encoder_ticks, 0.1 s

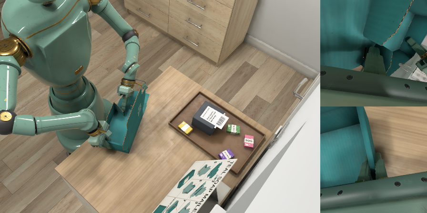R joints 96 50 -112 106 -135 59 35, 540 -230 835, 38 13 -92, 31 -95 0, 9. L joints 39 20 -51 104 70 -75 93, 469 -36 828, 23 -67 -71, 21 -68 71, 0. Torso joints 288. Base. Camera 1039 -605 2061, -29 46 -84, 83 56 2
3135,2622,779,3256,512,2718,2443,9,2496,2272,1472,3231,2843,1199,3103,0,288,0,0,2048

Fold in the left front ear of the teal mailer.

3132,2623,779,3257,507,2715,2448,0,2437,2399,1521,3328,2906,1235,3050,0,288,0,0,2048
